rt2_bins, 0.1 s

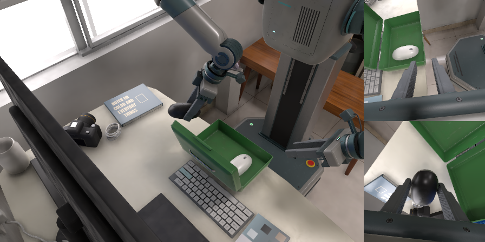R 524 -100 165, 29 -33 -90, 76 65 0, 60. L 394 235 134, 7 -70 -71, -99 0 -10, 35. Camera 983 407 875, -43 -51 -75, -73 68 -5

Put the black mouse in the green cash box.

0 122 137 124 127 127 142 153 128 128 128 128 128 128 186
